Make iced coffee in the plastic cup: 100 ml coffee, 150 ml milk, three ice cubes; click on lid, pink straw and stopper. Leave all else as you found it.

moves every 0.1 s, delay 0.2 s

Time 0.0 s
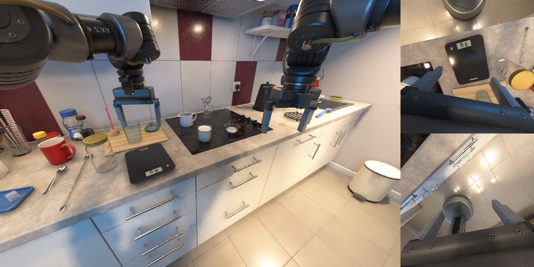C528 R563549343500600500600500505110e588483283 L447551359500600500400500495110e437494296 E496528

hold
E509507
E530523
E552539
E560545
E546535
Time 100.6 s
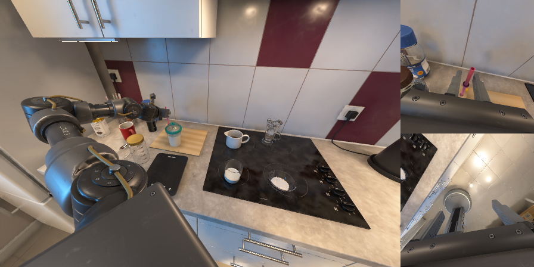C536 R612546229500600500564500423110e595479167 L446599443523545586597500474026e386549340 E550536

hold
L500500500500500500480
hold
hold
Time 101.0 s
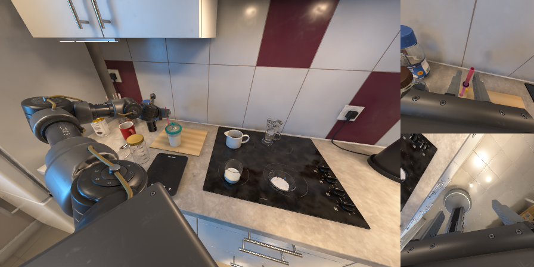C536 R612546229500600500564500423110e595479168 L446599443523545586597500474026e386549340 E550536

hold
hold
hold
L500499500500500500497
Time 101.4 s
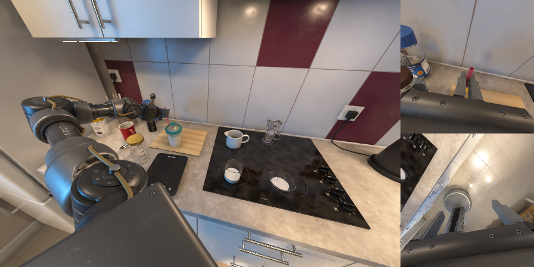C536 R612546229500600500564500423110e595479168 L446599443523545586597500474007e386549340 E550536

L500492500
L500484500
L500474499
L500466498500501500500e497500497
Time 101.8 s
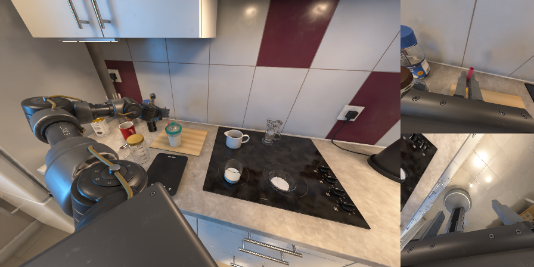C536 R612546229500600500564500423110e595479167 L446597443523545586597500474006e386549340 E550536

L503463490500503500500
L507464480500505500500
L511464468500508500500
L514460458500511500500
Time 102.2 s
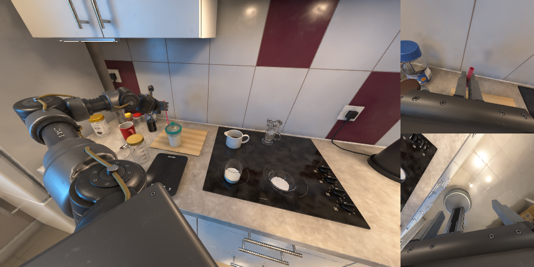C536 R612546229500600500564500423110e595479167 L447585441525545586596500472006e383548337 E550536

L515458453500513500500
L516457451500513500500e488491477
L518461453499513500500e491493482
L521467457499512500500e494493487
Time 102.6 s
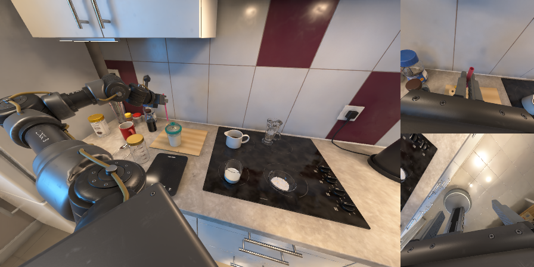C536 R612546229500600500564500423110e595479168 L452570425537545581591500459006e378544328 E550536

L524478464500511500500e497496493
L525491471500509500500
L520502482
L512509491499503500500
